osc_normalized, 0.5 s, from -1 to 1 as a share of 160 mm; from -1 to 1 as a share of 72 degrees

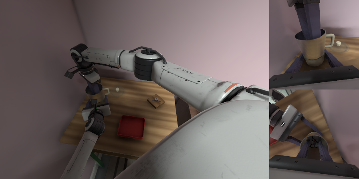R 619 -112 75, 0 0 -100, 98 19 0, 40. L 618 -112 25, 86 -30 -40, -33 -94 0, 85. Base. Head -35 46. Camera 135 -46 561, 57 -40 -72, -58 -82 0

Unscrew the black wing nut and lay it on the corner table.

[0.001, -0.002, 0.001, -0.001, 0.001, -0.826, 0.38, 0.000, 0.000, 0.000, 0.000, 0.000, 0.000, -0.18, 0.000, 0.000, 0.000, 0.000, 0.000]
